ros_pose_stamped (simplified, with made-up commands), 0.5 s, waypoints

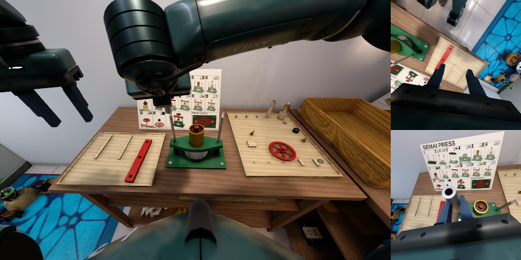R 429 90 304, 76 14 -64, 20 -98 2, 19. L 328 272 300, 1 1 -100, -31 95 0, 51. Base. Head 2 42. Camera 113 3 465, 74 2 -67, 3 -100 0
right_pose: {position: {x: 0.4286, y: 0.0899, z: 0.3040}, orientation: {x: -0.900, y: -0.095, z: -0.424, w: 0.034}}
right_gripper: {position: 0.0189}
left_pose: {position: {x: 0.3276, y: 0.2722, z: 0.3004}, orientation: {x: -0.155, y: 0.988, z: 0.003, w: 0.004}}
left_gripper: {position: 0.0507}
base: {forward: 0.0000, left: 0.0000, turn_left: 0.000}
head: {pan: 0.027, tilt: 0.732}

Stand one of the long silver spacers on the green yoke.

right_pose: {position: {x: 0.4207, y: 0.1237, z: 0.2945}, orientation: {x: -0.899, y: -0.101, z: -0.424, w: 0.039}}
right_gripper: {position: 0.0004}
left_pose: {position: {x: 0.3275, y: 0.2720, z: 0.3006}, orientation: {x: -0.155, y: 0.988, z: 0.003, w: 0.004}}
